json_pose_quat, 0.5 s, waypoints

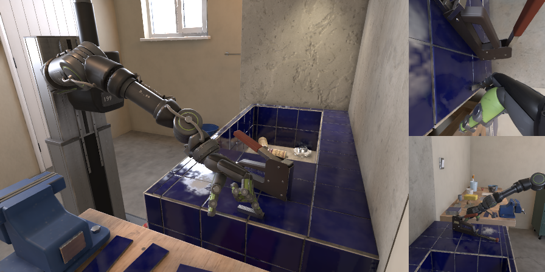R 707 -267 19, 23 -53 -82, 90 43 -3, 60, tips 16 -2 113, 17 98 109, 6 50 71, -12 46 64, -26 44 58. Camera 845 -695 364, -41 84 -36, 90 43 -3
{"arm": {"position": [0.707, -0.267, 0.019], "rotation": [0.249, 0.506, 0.808, -0.173], "gripper": 0.060, "thumb": [0.016, -0.002, 0.113], "index": [0.017, 0.098, 0.109], "middle": [0.006, 0.050, 0.071], "ring": [-0.012, 0.046, 0.064], "little": [-0.026, 0.044, 0.058]}}

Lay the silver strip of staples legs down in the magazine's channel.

{"arm": {"position": [0.666, -0.255, 0.015], "rotation": [0.245, 0.504, 0.809, -0.178], "gripper": 0.059, "index": [0.020, 0.101, 0.108], "middle": [0.006, 0.050, 0.072], "little": [-0.026, 0.044, 0.059]}}
